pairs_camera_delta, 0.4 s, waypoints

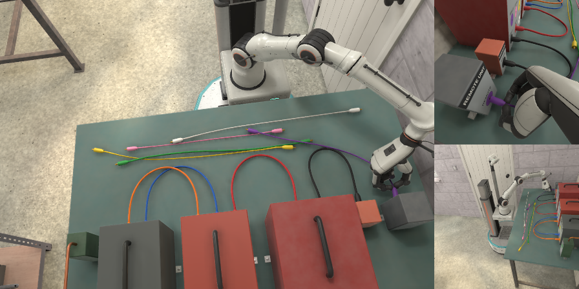R 633 158 1176, 40 76 51, -91 25 34, 0, tips 24 53 154, 27 75 157, 9 64 90, -14 60 80, -31 60 72. Base. Camera 2021, -7 -40 -92

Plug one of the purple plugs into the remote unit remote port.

position x=+1 y=+10 z=-7 rotation rx=-0.3 ry=-0.1 rz=-0.2 thumb thumb_x=+3 thumb_y=+16 thumb_z=-8 index index_x=+3 index_y=-17 index_z=-10 middle middle_x=+0 middle_y=+0 middle_z=+0 ring ring_x=-1 ring_y=+2 ring_z=-1 little little_x=+1 little_y=-1 little_z=+1 | base forward=+0 left=+0 turn_left=+0.0
